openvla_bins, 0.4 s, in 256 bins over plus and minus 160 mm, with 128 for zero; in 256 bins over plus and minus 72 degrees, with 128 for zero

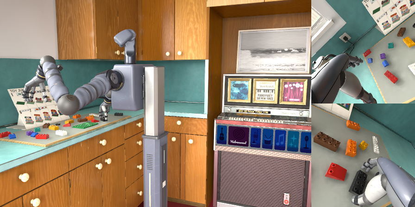R -385 105 2065, 1 99 13, -52 -11 85, 76, tips 15 1 124, 24 92 126, 6 92 125, -10 40 66, -21 39 59. L -630 -20 1484, 1 99 13, 91 5 -42, 96, tips 15 12 123, 21 -106 124, 4 -106 125, -13 -107 122, -28 -104 102. Base. Camera 413, -1 -99 -13

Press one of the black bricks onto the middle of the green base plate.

128 141 129 128 128 128 199 128 125 128 128 128 128 129 128 128 128 128 127 128 128 128 128 128 128 128 128 128 255 128 128 128 128 128 128 128 128 128 128 128 128 128 128 128 128 128 128
